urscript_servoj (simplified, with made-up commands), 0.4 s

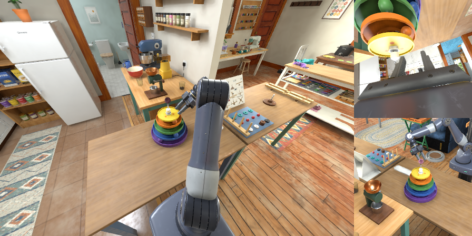R joints 39 46 59 40 98 -120, 527 -191 277, 14 71 -69, -98 20 0, 42. Torso joints 516. Base. Head -30 42. Camera 14 111 749, 64 -37 -67, -49 -87 0
servoj([0.6757, 0.7969, 1.0315, 0.7046, 1.7123, -2.0860])
rq_move(157)
set_torso([0.516])
set_base([0.000, 0.000, 0.0000])
set_head([-0.5164, 0.7344])

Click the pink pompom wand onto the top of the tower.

halt
